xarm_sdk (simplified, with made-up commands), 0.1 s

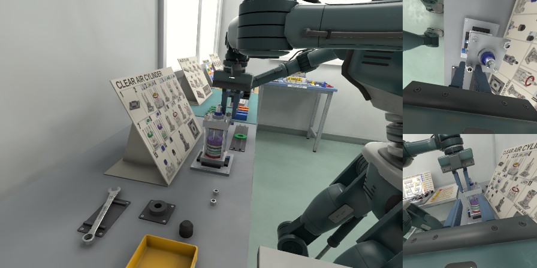R 424 -256 967, 12 99 -1, 99 -12 0, 34. L 418 -91 950, 1 1 -100, 100 -10 1, 22. Base. Camera 376 608 1143, 16 -92 -37, -98 -20 7
right.set_servo_cartesian([424.0, -256.2, 966.6, -168.0, -89.6, 71.2])
right.set_gripper_position(263)
left.set_servo_cartesian([418.5, -91.3, 950.0, 179.5, -0.4, 84.4])
left.set_gripper_position(166)
base.move(0.0, 0.0, 0.0)

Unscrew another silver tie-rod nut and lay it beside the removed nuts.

left.set_servo_cartesian([418.3, -91.6, 950.0, 179.5, -0.4, 84.3])
left.set_gripper_position(181)
